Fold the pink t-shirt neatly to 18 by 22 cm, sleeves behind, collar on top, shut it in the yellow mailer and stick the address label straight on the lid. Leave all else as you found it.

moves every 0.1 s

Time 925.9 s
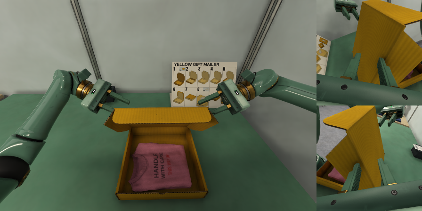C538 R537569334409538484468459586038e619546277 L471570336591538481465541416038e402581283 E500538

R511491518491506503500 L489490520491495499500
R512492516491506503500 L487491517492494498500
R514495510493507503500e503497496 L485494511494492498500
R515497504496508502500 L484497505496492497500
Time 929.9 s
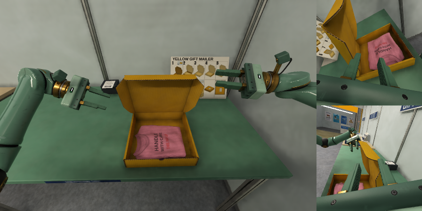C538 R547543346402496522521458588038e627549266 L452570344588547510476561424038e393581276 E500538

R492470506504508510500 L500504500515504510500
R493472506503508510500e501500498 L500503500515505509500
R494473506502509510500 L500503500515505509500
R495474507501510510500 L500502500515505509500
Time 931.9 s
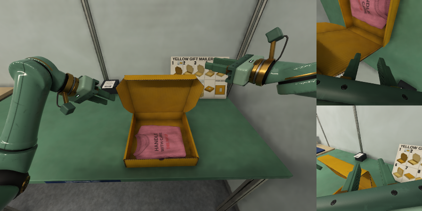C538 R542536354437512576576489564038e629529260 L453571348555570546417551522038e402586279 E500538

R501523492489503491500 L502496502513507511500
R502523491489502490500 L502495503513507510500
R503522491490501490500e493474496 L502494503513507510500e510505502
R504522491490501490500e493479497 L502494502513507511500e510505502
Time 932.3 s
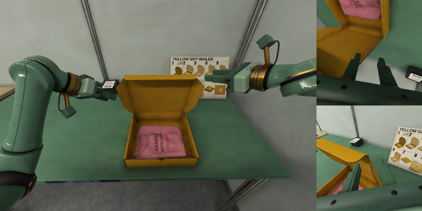C538 R544546351442531575576488564038e626518259 L453569350549568554414531539038e405588280 E500538

R505522490490501490500e492480498 L503494502512506511500
R507521490491501489500e493481497 L503494502512506511500
R509521491492501489497e493484498 L504493502513507511497
R510521491492501488500e495489499 L504492501513507511500
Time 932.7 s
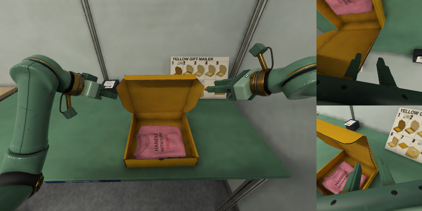C538 R547555347450549571575484564035e624511257 L455566351544565562415508551035e409589281 E500538

R510520494493501488500e496494502 L504492502512507511500
R502515505495501491500e493498512 L504492502512507511500
R494510516497501495500e489501521 L504492501512506511500
R489506519e489504522 L504493501510505509500
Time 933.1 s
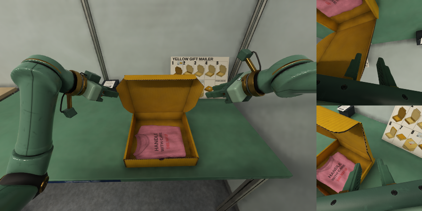C538 R547561351456559568574479565035e621509262 L456563351540560569420485559035e411590281 E500538

R488502515e492506518 L504494501507504506500
R493500508501500500500e496505510 L503496500504502503500
Re499502503
hold
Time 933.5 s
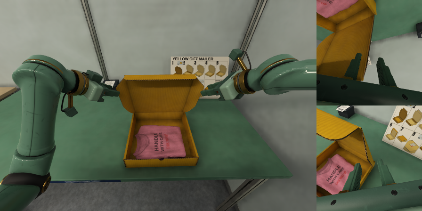C538 R545562354456559568573479565035e618511267 L457562352539559571423479560035e412591281 E500538

hold
R498502503e500505504 L501503503
R496505507e497507509 L504506507
R494509511e496511513 L506509511
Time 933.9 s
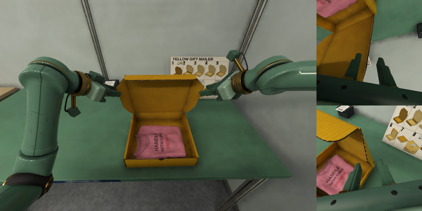C538 R543563356456558568573479565035e618513268 L458564354539559571423479560035e414592281 E500538

R492511513500500500497e495513515 L508511513500500500497
R492511514e493510515 L508512514
R492511514e491508515 L508512514
R492511514 L508512514
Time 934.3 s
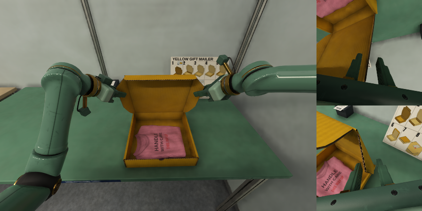C538 R540569362456559568573479565032e615517275 L462569360539559571423479560032e419593282 E500538

R492511513 L508511513
R493509511 L506509510
R496506507 L504506507500500500497
R498502503501500500497 L502503503500500500497
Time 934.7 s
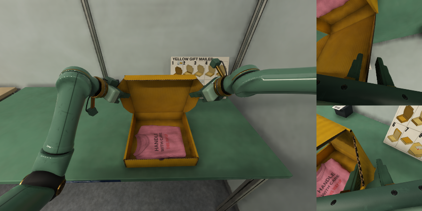C538 R537572367456558568573479565032e611519280 L464573365539559571423479560029e421594282 E500538

hold
hold
R500499499500500500471 L500499500501500500471
hold
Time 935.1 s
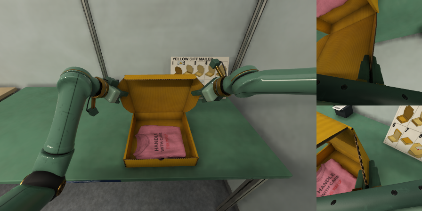C538 R537572367456558568573479565003e611519280 L464573365539558571423479560002e422594282 E500538

L499499499500500500500
L499499499
hold
R501499500
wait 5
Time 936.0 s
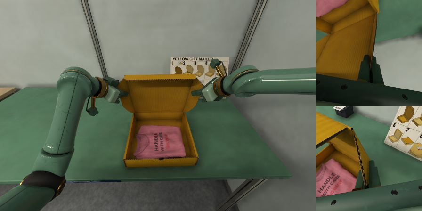C538 R537572367455558568573480565003e611519280 L464573365540559571423479560002e421594282 E500538

R501499500500503500500 L500499499500497500500
R500499499500506501500 L500499499500494499500
R500499499500509502500 L500499499501492498500e509506498
R500500499500510502500 L501500499501490497500
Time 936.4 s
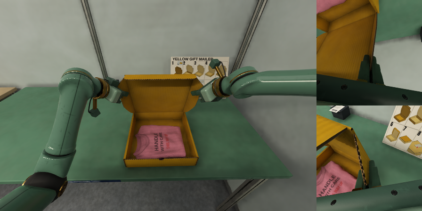C538 R537572366459557571578482560003e611521281 L465573364536558573418481555002e423595281 E500538

R500500499500511502500 L501500498501489497500
R500499498501511503500 L501500498501489497500
R499499498501511503500 L500500498501489497500
R499500498501511503500 L500500498501489497500
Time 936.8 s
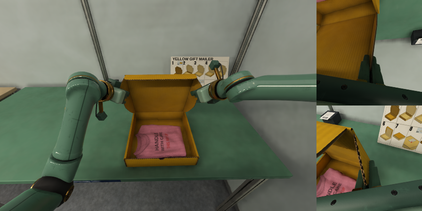C538 R536572366468555577587486547003e611524282 L465573364527555579410486541002e427598280 E500538

R499500498501511503500 L500500497501489497500
R500500497501511503500 L501501497501489497500
R500500497501511503500 L501501497501489497500
R499500497501511503500 L500500497502489497500e514506496
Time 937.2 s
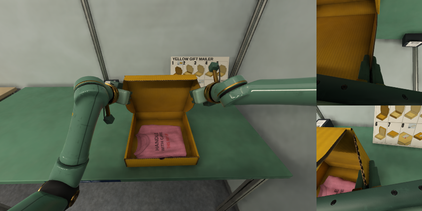C538 R535573365477553582594490533003e609526284 L466573363518553583404490527002e432600278 E500538

R499501497502511503500 L500501497502489497500
R499501497502511503500 L500501497502489497500
R499501497502511503500 L500501496502489497500
R499501496502511503500 L500501496502489497500
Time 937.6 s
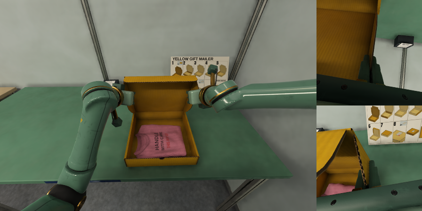C538 R535573364487550586598496517003e606528287 L467573362508550586401495511002e437602276 E500538

R500502495503511503500 L501502495503489497500
R500502494504510503500 L501503494505490497500
R500503493505510503500 L500504493505490497500
R499504491505509503500 L500504492506491497500
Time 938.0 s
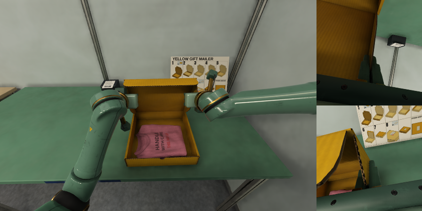C538 R534574361497544590600501503003e603530290 L468575359498545589400501497002e440605273 E500538

R500506489507507503500 L500506489508492498500
R500508487509506502500 L500509487509494499500
R500510486510504502500 L499510486510496500500
R500511486511503501500 L498511486511497500500
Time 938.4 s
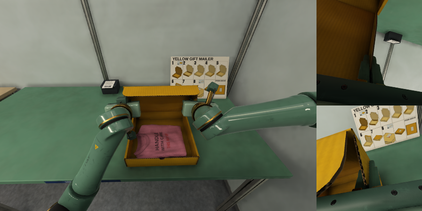C538 R534578357502533594600506496003e601537292 L468578355492533594401506490002e436610266 E500538

R501511486511502500500e496519503 L499512486511498501500
R502511486511502500500 L499512486511499501500
R501509489509501500500 L499511489509499501500
R501507492506501500500 L499509492506499501500
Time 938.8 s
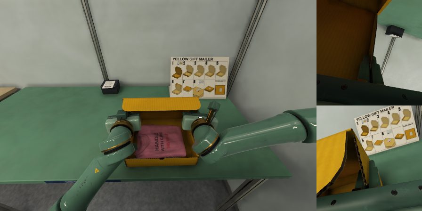C538 R534583351502518598600507496003e600545293 L468583349492519598401507490002e427613257 E500538

hold
R501501499
hold
hold
R501500499501501499500 L498502499501498500500
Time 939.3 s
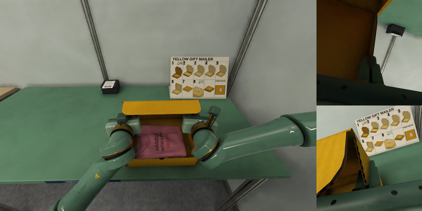C538 R534584350502516599600508496003e600547293 L468584348492516598401507491002e425614256 E500538

R501502497502501499500 L498503497503498500500
R501503496503501500500 L499504496503499501500
R501503497503501500500 L499504496503499501500
R501503497503501500500 L499504497503498501500
